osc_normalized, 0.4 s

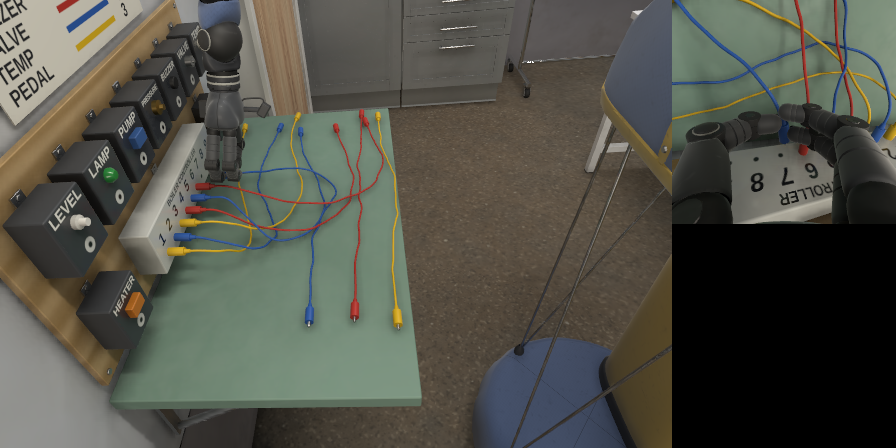R 833 -193 894, 13 25 -96, -2 97 25, 1, tips 0 -14 159, 15 3 160, -15 15 161. Base. Camera 534 523 1410, 10 -73 -67, -99 -4 -9

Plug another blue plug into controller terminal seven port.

[0.042, 0.000, 0.003, 0.012, 0.032, -0.109, 1.00, 0.000, 0.000, 0.000, 0.000, 0.000, 0.000, 0.000, 0.000, 0.000, 0.000, 0.000, 0.000]
